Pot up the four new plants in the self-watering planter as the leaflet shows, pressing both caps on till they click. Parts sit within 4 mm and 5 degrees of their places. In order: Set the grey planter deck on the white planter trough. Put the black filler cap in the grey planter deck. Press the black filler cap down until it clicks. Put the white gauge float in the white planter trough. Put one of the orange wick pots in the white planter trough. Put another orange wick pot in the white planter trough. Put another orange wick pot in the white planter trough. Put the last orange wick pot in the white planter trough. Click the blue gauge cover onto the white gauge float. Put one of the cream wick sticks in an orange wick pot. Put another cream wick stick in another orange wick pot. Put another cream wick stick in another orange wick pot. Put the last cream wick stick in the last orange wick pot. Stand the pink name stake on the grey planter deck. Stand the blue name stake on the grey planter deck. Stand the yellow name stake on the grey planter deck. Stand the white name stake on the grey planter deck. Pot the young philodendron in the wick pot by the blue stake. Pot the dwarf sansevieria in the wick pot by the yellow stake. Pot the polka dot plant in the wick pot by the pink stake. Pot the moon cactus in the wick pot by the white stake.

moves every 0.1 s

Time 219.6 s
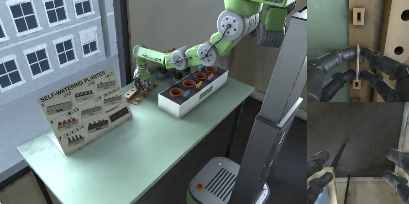C538 R677672646501600500426501567077t518454647i518547647m482547647r482453647e655634576 L485723569500600500412500548004t519510647i518490647m482490647r482510647e538641516

Lt500495500i500505500m500506500r500495500
Lt500499499i500502499m500503499r500498499
Lt500489494i500517491m500517491r500483491
Lt500479487i500531480m500531479r500469480
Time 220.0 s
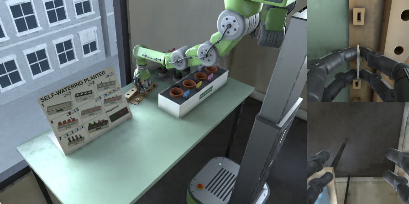C538 R677672646501600500426501567077t518454647i518547647m482547647r482453647e655634576 L485723569500600500412500548000t519507646i518493646m482493647r482508647e538641516

Lt500472482i500538472m500539470r500461471
Lt500473483m500538472r500462472
Lt500474483i500537473m500537472
hold
hold
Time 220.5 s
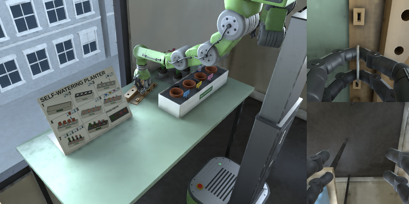C538 R677672646501600500426501567077t518454647i518547647m482547647r482453647e655634576 L485723569500600500412500548000t519506645i518494645m482495646r482507645e538641516

L500493499
L501485499
L505477503
L511472508500501500500
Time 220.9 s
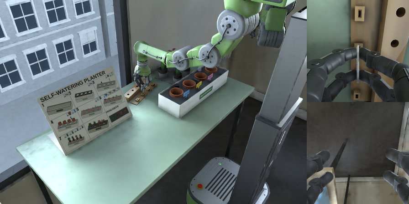C538 R677672646501600500426501567077t518454647i518547647m482547647r482453647e655634576 L486716570500600500412500548000t519506645i518494645m482495646r482507645e540641516

L522474518500502500500
L533480526500503500500
L540485528499503499500
L544487526499503499500
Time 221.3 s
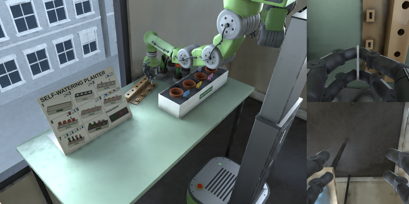C538 R677672646501600500426501567077t518454647i518547647m482547647r482453647e655634576 L501708581500600500414500551000t519506645i518494645m482495646r482507645e546641519

L547487522500503499500
L549486516500503499500
L550486512500503499500
L551487509500503500500
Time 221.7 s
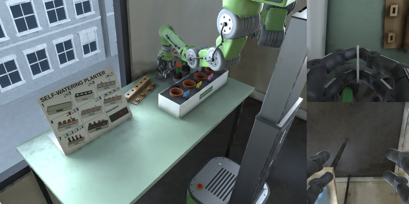C538 R677672646501600500426501567077t518454647i518547647m482547647r482453647e655634576 L523702589500600500417500555000t519506645i518493645m482495646r482507645e556642520

L552487506500503500500
L552487505500503499500
L552487505500503499500
L552487505500503499500
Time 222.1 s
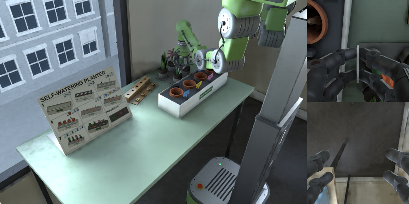C538 R677672646501600500426501567077t518454647i518547647m482547647r482453647e654634576 L546696592499600500419499559000t519506645i518493645m482495646r482507645e566644518

L552486505500504499500
L552486505499504499500
L552486505499503499500
L552487505500503499500
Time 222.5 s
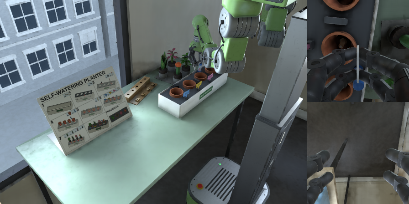C538 R677672646501600500426501567077t518454647i518547647m482547647r482453647e654634576 L569690594500600499422500563000t519506645i518493645m482495646r482507645e575642519

L552487505500503499500
L552487505500503499500
L552487505500503499500
L551488505500503499500
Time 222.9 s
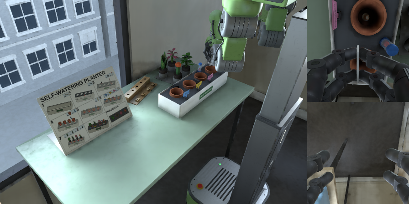C538 R677672646501600500426501567077t518454647i518547647m482547647r482453647e654634576 L592685597500600499425500566000t519506645i518493645m482495646r482507645e583640522

L547493504500503499500
L541500503500502499500
L526506502
L511510500501501499500
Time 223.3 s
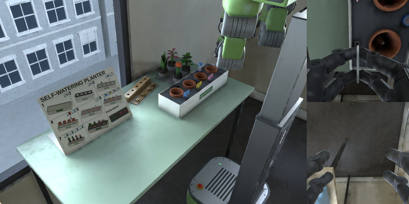C538 R677672646501600500426501567077t518454647i518547647m482547647r482453647e654634576 L607686599500600499427501568000t519506645i518493645m482495646r482507645e590638525

L502507498
L499502498
hold
hold
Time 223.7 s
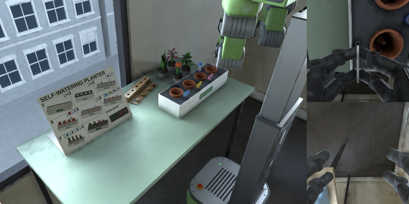C538 R677672646501600500426501567077t518454647i518547647m482547647r482453647e654634576 L607688599501600500428501569000t519506645i518493645m482495646r482507645e590640525

L500505499499501500500
L500512499498503499500
L500517499
L500519498
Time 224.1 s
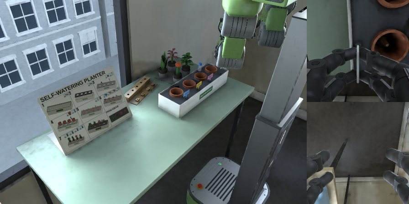C538 R677672647501600500426501567077t518454647i518547647m482547647r482453647e654634576 L607694599502600497429503571000t519506645i518493645m482495646r482507645e590641525

L499517498
L500513498
L500507498
hold
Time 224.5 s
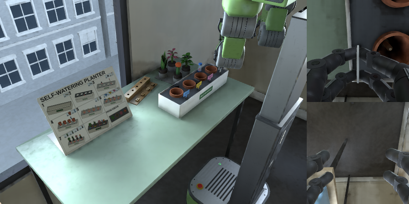C538 R677672646501600500426501567077t518454647i518547647m482547647r482453647e654634576 L607698598502600497429503571000t519506645i518493645m482495646r482507645e590643525

hold
L500500499
L500502499
L500504498
L500505498
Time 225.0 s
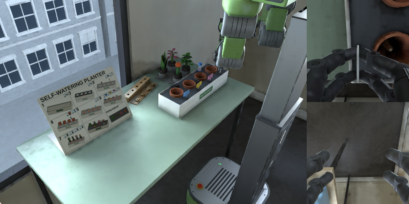C538 R677672646501600500426501567077t518454647i518547647m482547647r482453647e654634576 L607700599502600498429503571000t519506645i518493645m482495646r482507645e590643525

L500505499
L500505499
L500505498
L500505498t500475484r500463473
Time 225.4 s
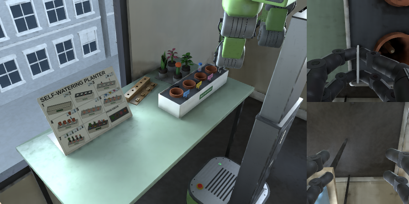C538 R677672646501600500426501567077t518454647i518547647m482547647r482453647e654634576 L607702599502600497429503571000t519506645i518493645m482495646r482507645e590644524

L500504498
L500503498
L500501498
L500500498
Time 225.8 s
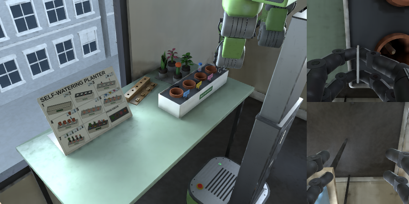C538 R677672646501600500426501567077t518454647i518547647m482547647r482453647e654634576 L607703599502600498429503571000t519506645i518494645m482495646r482507645e590644524

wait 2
Lt500484492i500525486m500525486r500475486
Lt500497499i500505498m500505498r500495498
Lt500501500i500499500m500499500r500501500
Lt500501500i500499500m500499500r500501500
Lt500502499i500499499m500499499r500501499
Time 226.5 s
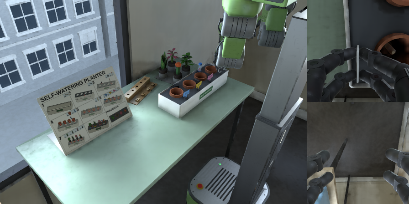C538 R677672646501600500426501567077t518454647i518547647m482547647r482453647e654634576 L607703598502600498429503571001t519508646i518491646m482492646r482509646e590644524

Lt500502499i500498499m500498499r500502499
Lt500507500i500494500m500492500r500506500
L500499499i500494501m500492501r500507501
Lt500504501i500495501m500494501r500505501
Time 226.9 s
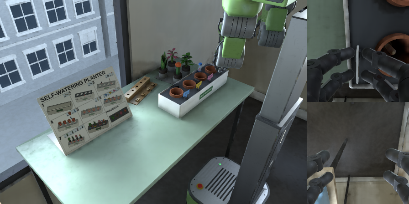C538 R677672646501600500426501567077t518454647i518547647m482547647r482453647e654634576 L607703599502600498429503571011t519514646i518487646m482486646r482514646e590644524

Lt500502501
hold
hold
R498499499t500495500i500505499m500505500r500495500 L500497499
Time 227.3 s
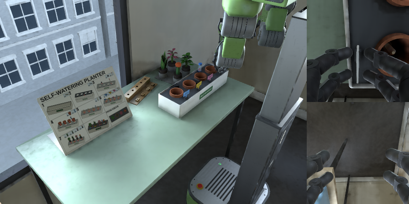C538 R677672646501600500426501567077t518454647i518547647m482547647r482453647e654634576 L607703599502600498429503571016t519516647i518484646m482484647r482516646e590644524

R492499500501498500500t500489500i500510499m500511500r500489500 L500490498
R482499501502496501500t500489500i500510500e494499495 L497483497e500498500
R468499502504494501500e491502493 L491476494500498501500e497496498
R457499504505492501500t500498500i500503500 L483475488500494501500e493496492
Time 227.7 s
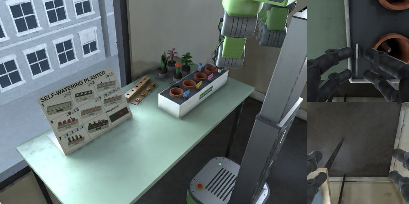C538 R669672648500600503422498563099t518442647i518557647m482557647r482443647e652634574 L605696598501600498429502570016t519516647i518484646m482484647r482516646e589644524

R450499505505491501500 L471482480500491500500
R448499506506490502500m500501500r500499500 L462490474499489500500
R447499506506490502500 L456495471499487501500
R447499506506490502500 L454498470499486501500
